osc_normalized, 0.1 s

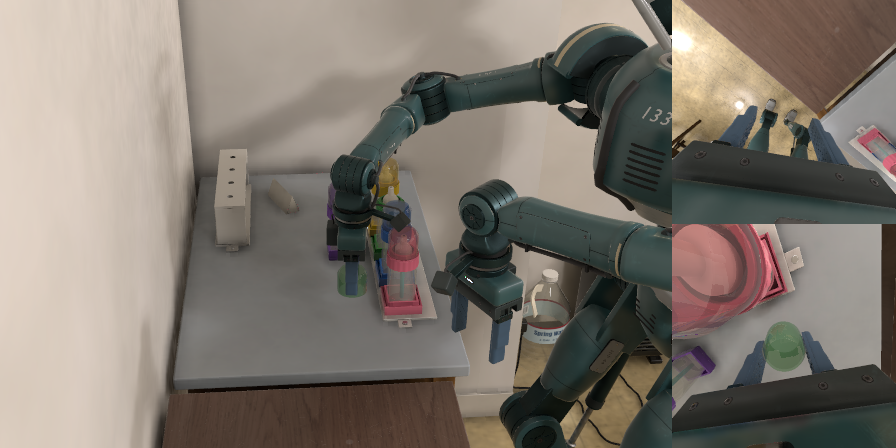R 510 -178 70, 0 0 -100, 33 94 0, 49. L 437 183 192, -1 0 -100, 26 -96 0, 72. Base. Camera 893 1082 962, -23 -83 -51, -96 27 0

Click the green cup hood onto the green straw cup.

[-0.044, -0.059, 0.158, 0.000, 0.000, 0.000, 0.19, 0.000, 0.000, 0.000, 0.000, 0.000, 0.000, -0.32, 0.000, 0.000, 0.000]
